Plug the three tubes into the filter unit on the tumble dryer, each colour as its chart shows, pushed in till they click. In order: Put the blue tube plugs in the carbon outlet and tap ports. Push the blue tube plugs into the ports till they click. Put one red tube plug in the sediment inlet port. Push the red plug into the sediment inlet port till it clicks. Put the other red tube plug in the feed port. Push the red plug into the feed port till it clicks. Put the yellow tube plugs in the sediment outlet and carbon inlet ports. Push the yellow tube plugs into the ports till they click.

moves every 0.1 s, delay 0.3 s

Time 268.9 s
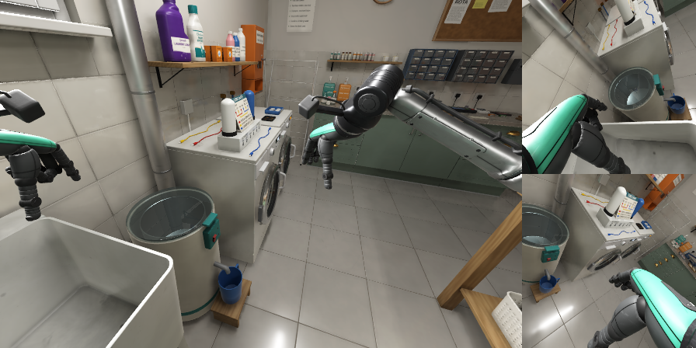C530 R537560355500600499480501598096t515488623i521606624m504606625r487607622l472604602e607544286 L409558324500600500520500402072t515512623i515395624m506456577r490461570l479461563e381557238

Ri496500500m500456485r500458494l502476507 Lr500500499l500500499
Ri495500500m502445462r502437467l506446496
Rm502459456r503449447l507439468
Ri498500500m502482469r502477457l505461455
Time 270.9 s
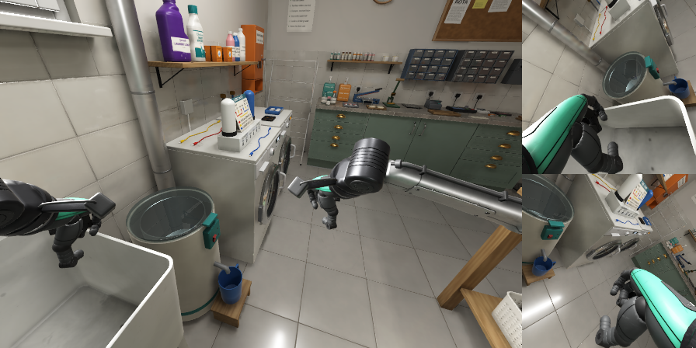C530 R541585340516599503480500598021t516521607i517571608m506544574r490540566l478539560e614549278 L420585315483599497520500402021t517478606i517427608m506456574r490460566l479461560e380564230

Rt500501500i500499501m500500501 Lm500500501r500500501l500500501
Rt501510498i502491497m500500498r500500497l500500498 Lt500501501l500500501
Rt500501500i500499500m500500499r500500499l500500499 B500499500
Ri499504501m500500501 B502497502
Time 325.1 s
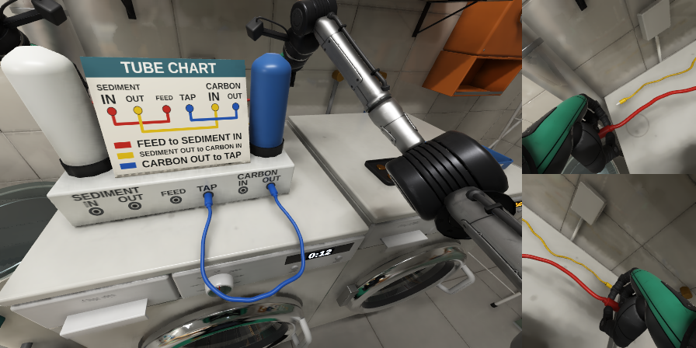C538 R514540386498600508475491597003t517534606i518558607m507545563r490542556l478542551e564538301 L404540357508599511525509404003t518467606i518442608m507455563r490458556l478458551e397542258

R506458471507499503500 L506457469508500502500
R508461467507499502500 L509461467507500502500
R509464467507500502500 L509464467506500502500
R508471471505500502500 L508470471505500501500
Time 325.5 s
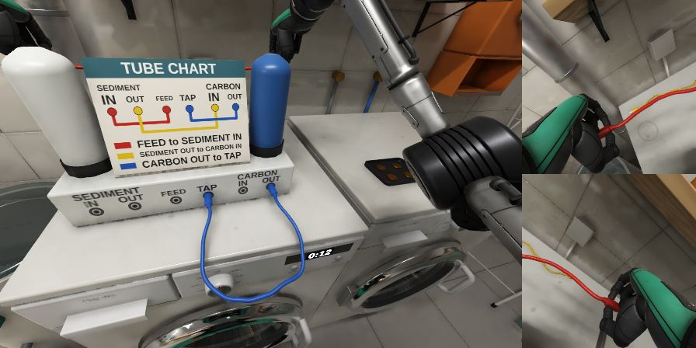C538 R515521377495598521474479594003t517534606i518558607m507545563r490542556l478542551e569535300 L405521347504597524526522406003t518467606i518442608m507455563r490458556l478458551e393538254

R506479479503500501500 L506479479504500501500
R504488488 L504488488
R501495496500500500500
hold
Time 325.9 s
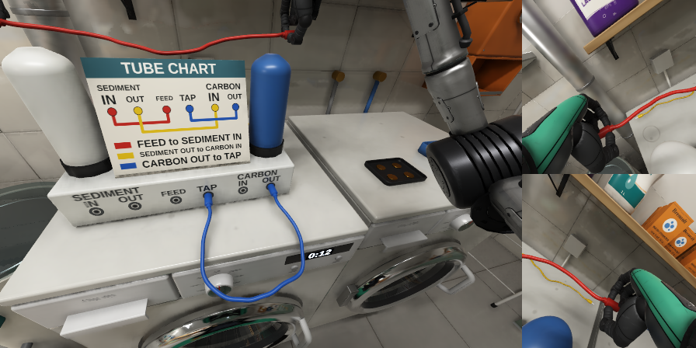C538 R517509367492595529475470592003t517534606i518558607m507545563r490542556l478542551e574533299 L408509336501595531526530408003t518467606i518442608m507455563r490458556l478458551e390536250

R500500500
L500499500
Li502509495r500499500l500500499
B493500503
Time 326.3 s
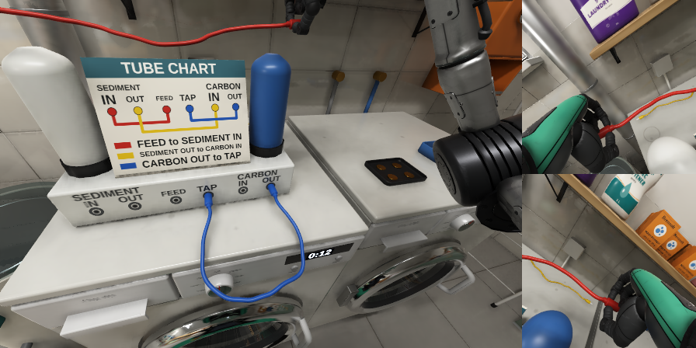C538 R518507365492595529475470592003t517534606i518558607m507545563r490542556l478542551e574533299 L408507334501595532526531408003t518467606i518442608m507455563r490458556l478458551e390536250

B478499509
B463498516
B454497520
B453497520
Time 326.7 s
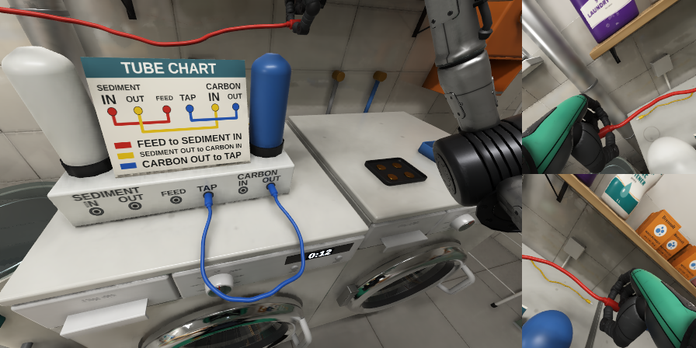C539 R518508365493596528475471592003t517534606i518558607m507545563r490542556l478542551e575532297 L409508334501595531526529408003t518467606i519442608m507455563r490457556l478458551e390535248

B461498517
R500503505500500500500 B477499511
hold
hold
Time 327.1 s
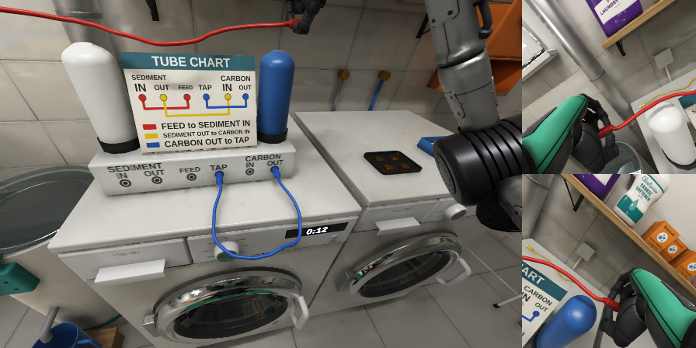C538 R518507365492595530475469592003t517534606i518558607m507545563r490542556l478542551e574533301 L408507334501595533526531409003t518467606i519442608m507455563r490457556l478458551e389536252

hold
hold
hold
R500500499 L500500499
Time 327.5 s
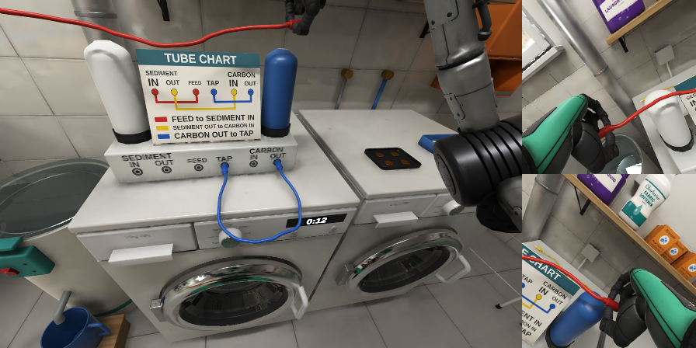C538 R518508365493595529475470592003t517534606i518558607m507545563r490542556l478542551e575533298 L408508335501595531526530408003t518467606i519442608m507455563r490457556l478458551e390536249

R500502502
hold
hold
L501498498
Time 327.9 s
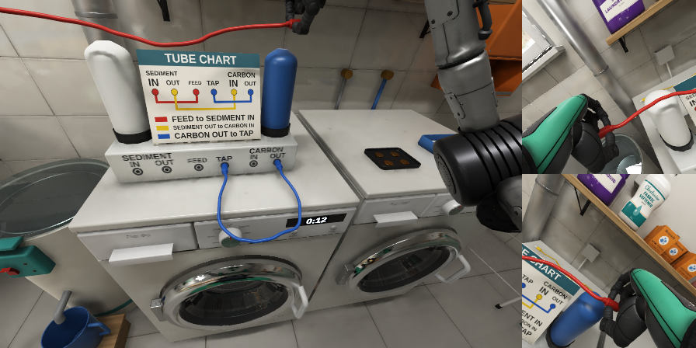C538 R518507365492595530475469592003t517534606i518558607m507545563r490542556l478542551e574533299 L408507335501595532526531408003t518467606i519442608m507455563r490457556l478458551e390536250

R501500496t501504498i501493497r499501499 L501499496t501495498i501508496
R503502491500501499500 L503501493499500502500i501507496
R507504482499502497500t501503499i501494498 L505504487497500504500t501496498
R512506470498503495500 L509506477496500506500t500496498i501506497
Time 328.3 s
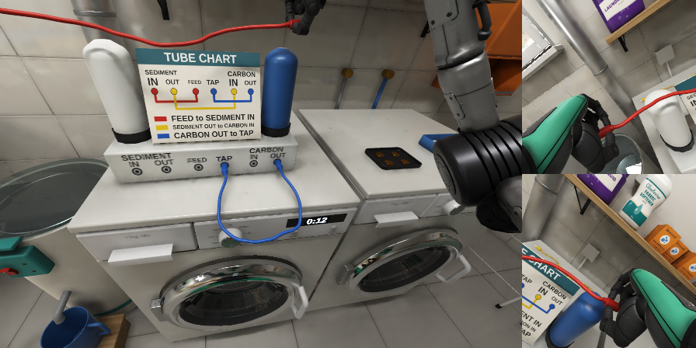C538 R518507365492595530475469592003t517534606i518558607m507545563r490542556l478542551e575533299 L409507334501595532526531408003t518467606i519442608m507455563r490457556l478458551e390536250

R516508460498504494500e519501494 L511508469495500508500
R517509454497505493500e528493490 L513509465494500509500e491496486
R518511453497505492500e533484486 L514511465493501509500e489490481
R518514456497504491500i501495498e534481483 L513513466492500510500t500497498e489486479
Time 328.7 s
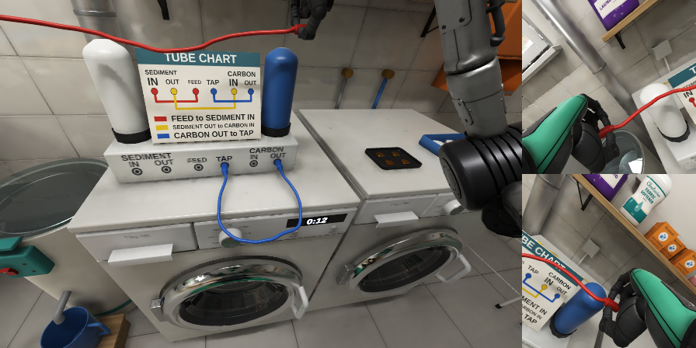C538 R522510355498596529476472593003t518533607i518558608m507545563r490543556l478542551e580535297 L411510327495596528524529407003t518467607i519442608m507455563r490457556l478458551e388536247

R517518463496504489500t500503498e530481482 L512518471491500511500e491485481
R515526472496504487500e523484484 L511526478491499512500e493488484
R512533482496503485500e518488487 L510533485490498513500e496490489
R511539489495503483500e513491489 L509538490489498514500e498491495
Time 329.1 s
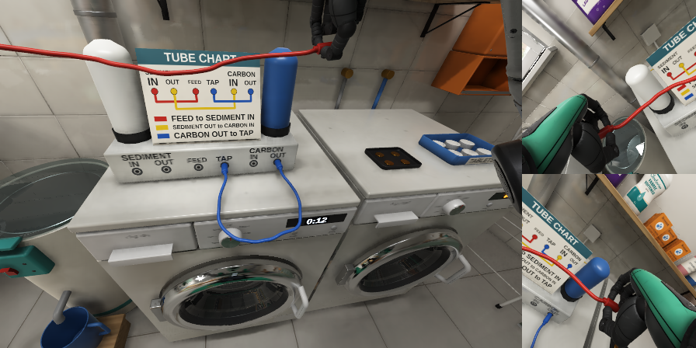C538 R530516335514596525480478595003t518533607i518558608m507545563r490543556l478542551e594528291 L416516311478596517520522404003t518467607i519442608m507455563r490457556l478458551e383532239

R511540494496503482500e509491492 L509540494490498514500e501492499
R510540496496502482500e505492494 L508540496490498515500e503493505
R508537498497502482500e501491497 L507537498491498516500e505489508
R506534501498502482500e496490500 L506534501491499516500e507487511
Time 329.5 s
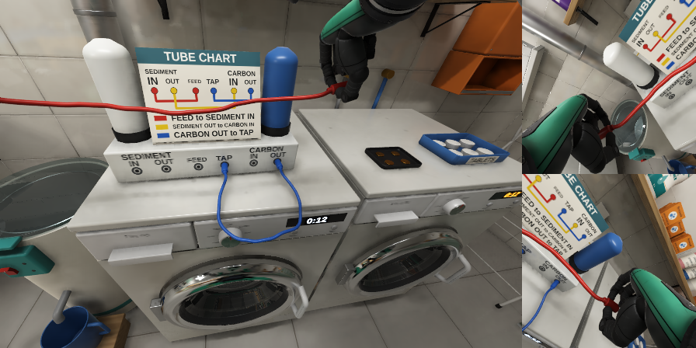C538 R536531329537591519480487597003t518533607i519558608m507545563r490543556l478542551e600524286 L419531306459591503519512403003t518467607i519442608m507455563r490457556l478458551e382528236

R504531503499501482500e492488502 L505531503492499516500e508488513
R503528504500500483500e490489504 L504528504493499515500e510492516
R503523505500500486500e490492505 L503524504494499513500e510495516
R503517504500500490500e491494504 L502517504495500510500e508494512
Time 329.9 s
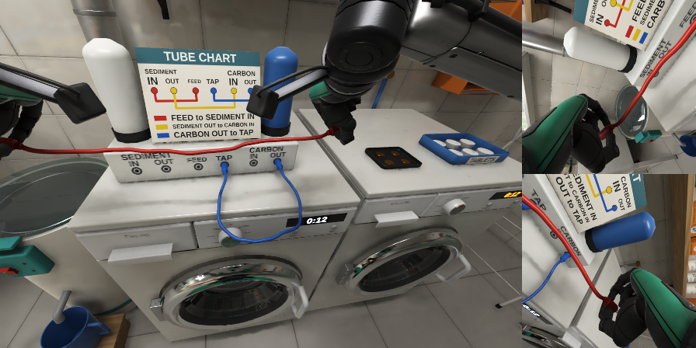C538 R540546329560578515481496598003t518533607i519558608m507545563r490543556l478542551e598519285 L421545305438578491519504402003t518467607i519442608m507455563r490457556l478458551e385523240

R502511502500500493500e494495502 L501511502497500506500e506495507
L501505501e504497504
hold
hold
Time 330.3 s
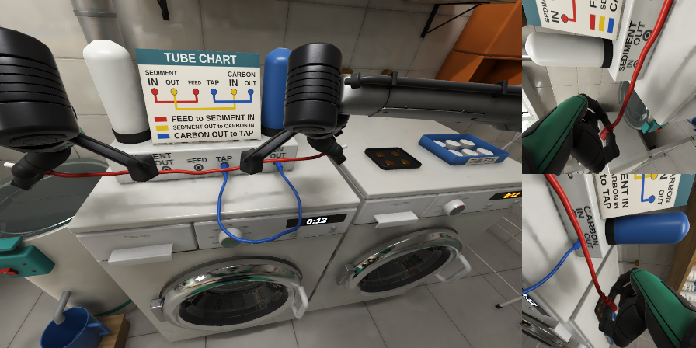C538 R541553331572568515480499598003t518533606i519558608m507545563r490543556l478542551e595517287 L422553307428568486519501402003t518467606i519442608m507455563r490457556l478458551e389521245

hold
R497500500500498500500t500504498i501494497 L500500500500503500500t500496498
R493501499500495500500t500506496i502492495e499494498 L500500500500506500500t500493496i501509495e497496492
R486501498499490501500t500507496i502491495e499490497 L500500501500510499500i502509495e493492484
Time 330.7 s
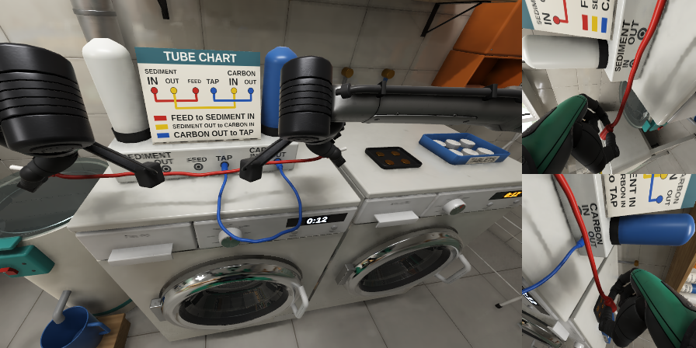C538 R541553331573567515480499598003t518533606i519558608m507545563r490543556l478542551e595516287 L422553307427567486520500402003t518467606i519442608m507455563r490457556l478458551e389520246

R481500497499486502500t500508496i502490495e500493497 L500500501500514498500
R477501497499483502500e501497498 L501501502500517498500
R475501498499481502500 L501502503500519498500
R475500498499481502500 L501500503500519498500
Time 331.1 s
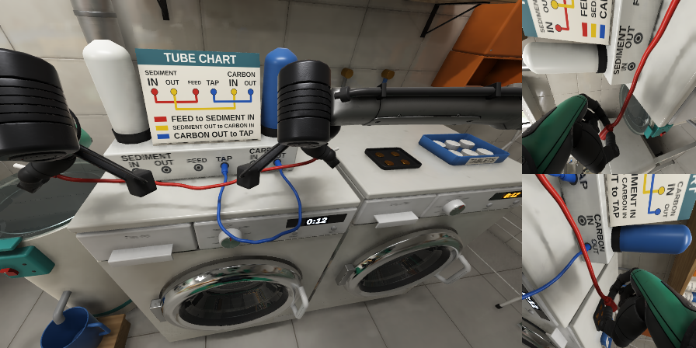C538 R536554331569568524468500595003t518534606i520558607m507545563r490543556l478542551e594514287 L422554308427568495506500400003t518467606i519442608m507455563r490457556l478458551e386519241

R475501497500481502500 L501501502500519498500
R474502497499481502500 L502501503500519498500
R473503497499481501500 L504502504500519498500
R472503498499481501500 L505503505500519498500
